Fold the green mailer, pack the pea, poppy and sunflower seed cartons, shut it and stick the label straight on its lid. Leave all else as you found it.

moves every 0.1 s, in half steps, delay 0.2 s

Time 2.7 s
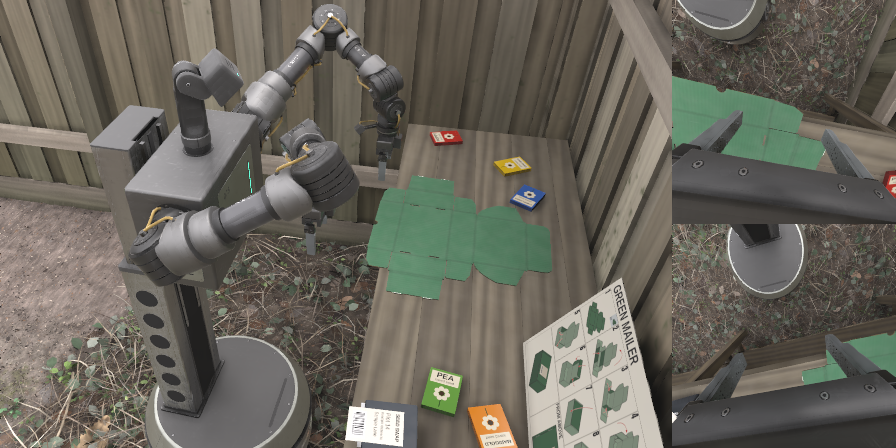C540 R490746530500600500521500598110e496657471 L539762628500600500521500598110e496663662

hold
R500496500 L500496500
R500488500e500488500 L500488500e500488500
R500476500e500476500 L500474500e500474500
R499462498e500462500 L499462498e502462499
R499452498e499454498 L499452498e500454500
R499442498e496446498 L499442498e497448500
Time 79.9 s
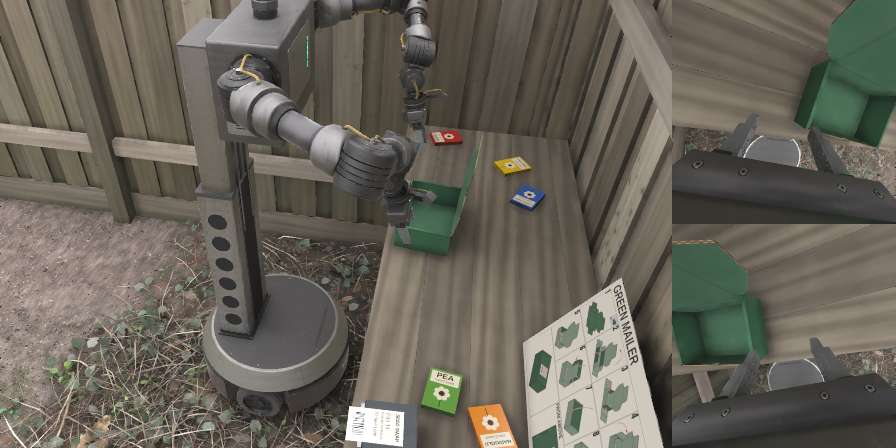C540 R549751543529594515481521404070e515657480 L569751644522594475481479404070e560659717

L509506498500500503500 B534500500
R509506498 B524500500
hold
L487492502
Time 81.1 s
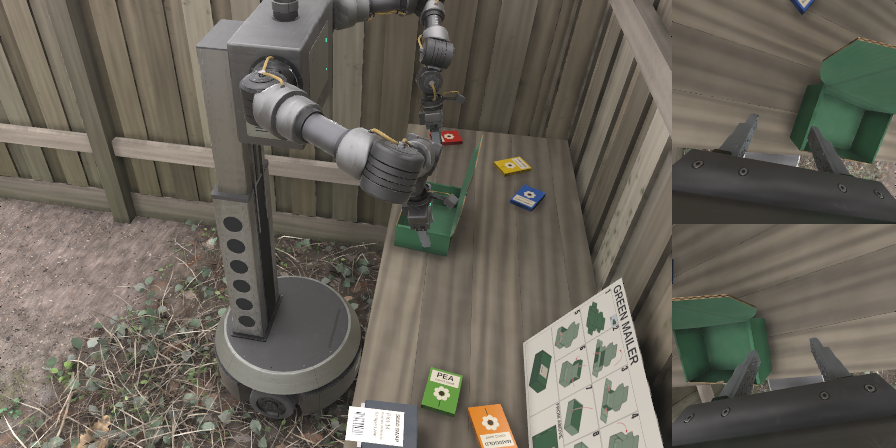C540 R562752541529595515481521404070e527657477 L582752641521595475481479404070e572659715

hold
R505510446504526509505
R506518395509552516510
R501522362511568522500
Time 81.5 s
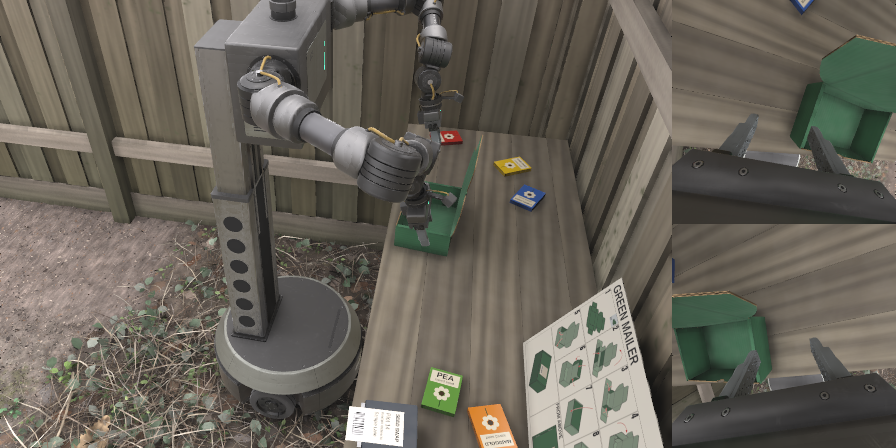C540 R561751541530594515481521404070e526657477 L581751642522594475481479404070e572659715

R496520361510566520510e432502449
R497520360510568520500e439498458
R502520363508568517505
R505520366506570518500
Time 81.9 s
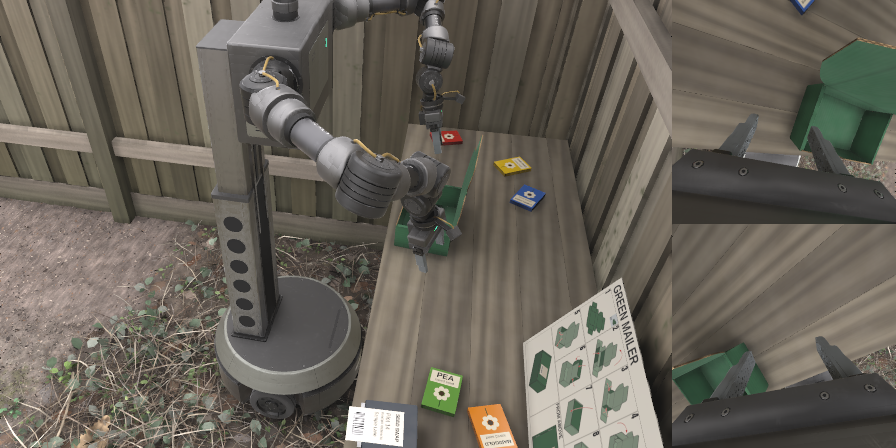C540 R562755518522597511444522420085e514658467 L581751641521594475481479404070e572659715

R504520365503570518505
R501520362503570518500
R498522361502570516505
R502520363499570516500e509510506
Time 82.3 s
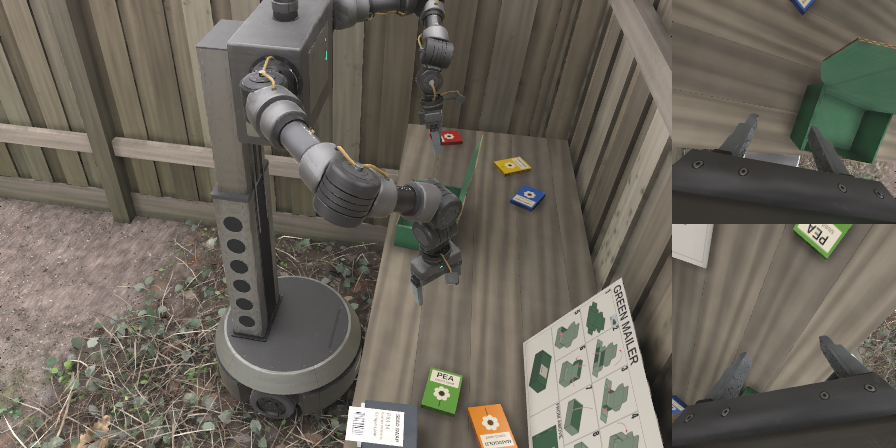C540 R563758491515599507412516456095e505659462 L581751642521594475481479404070e572659715

R502520366496568515505e522512513
R505518366495568514500e537518520
R502518373497566512500
R502510419496544508500
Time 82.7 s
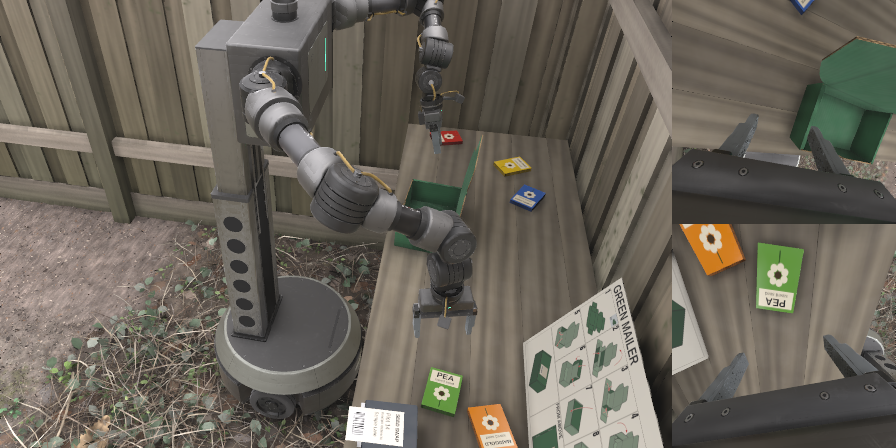C540 R563763461504600502400504508105e507663463 L581751641522594475481479404070e572659715

R500504463
hold
hold
hold
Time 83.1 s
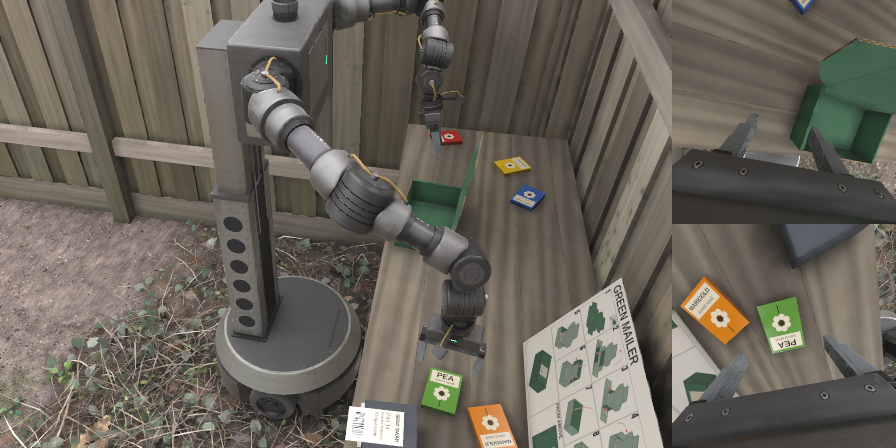C540 R563765447500600501406500533105e512666466 L581751641521594475481479404070e572659715

hold
hold
R504502499
hold
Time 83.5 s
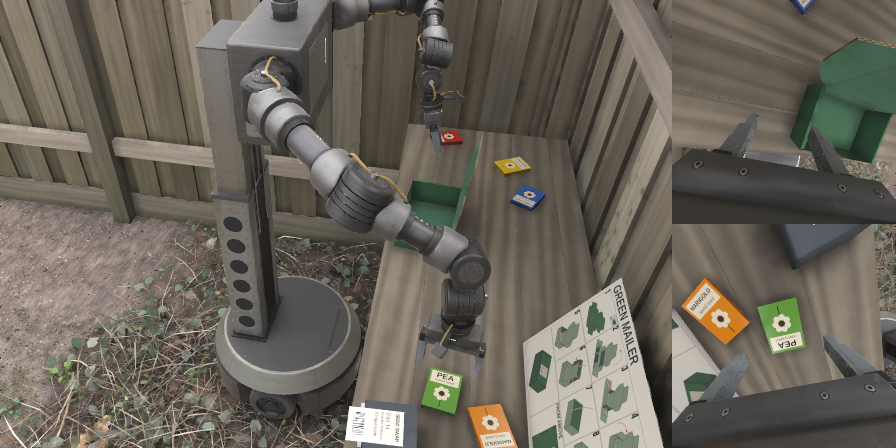C540 R563765447500600500405500533105e512666466 L581751641521594475481479404070e572659715

hold
R500500500
hold
hold
